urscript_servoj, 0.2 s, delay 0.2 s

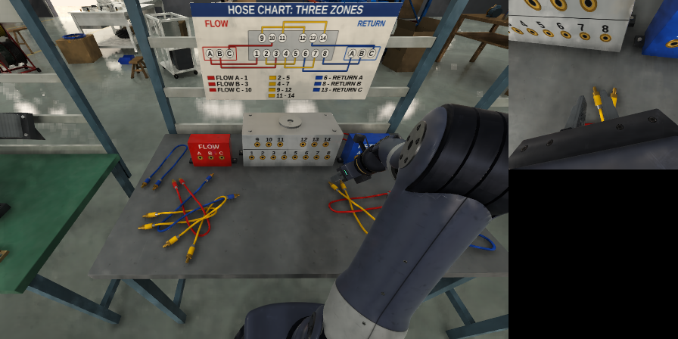R joints 28 28 91 33 49 -74, 529 -150 64, 44 23 -87, 45 -89 -1, 28. Torso joints 405. Base. Head 0 44. Camera 23 153 585, 72 0 -69, 0 -100 0
servoj([0.4971, 0.4816, 1.5910, 0.5769, 0.8527, -1.3000])
rq_move(189)
set_torso([0.405])
set_base([0.000, 0.000, 0.0000])
set_head([-0.0019, 0.7616])

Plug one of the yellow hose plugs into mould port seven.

servoj([0.4958, 0.5542, 1.6353, 0.6255, 0.7524, -1.3827])
set_base([0.000, 0.000, 0.0001])
set_head([-0.0037, 0.7625])
